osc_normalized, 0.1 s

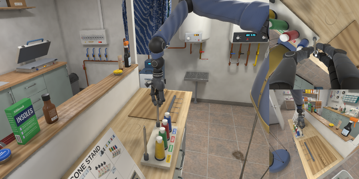R 632 -222 1056, 0 0 -100, 65 -76 0, 0, tips 0 -11 176, 15 15 178, -15 7 176. Base. Camera 376 784 1600, 35 -85 -39, -94 -35 -7

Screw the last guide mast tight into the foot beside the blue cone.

[-0.003, 0.009, -0.003, -0.001, -0.002, -0.285, 1.00, 0.000, 0.008, -0.001, 0.000, -0.008, -0.006, 0.000, -0.008, -0.001, 0.000, 0.000, 0.000]
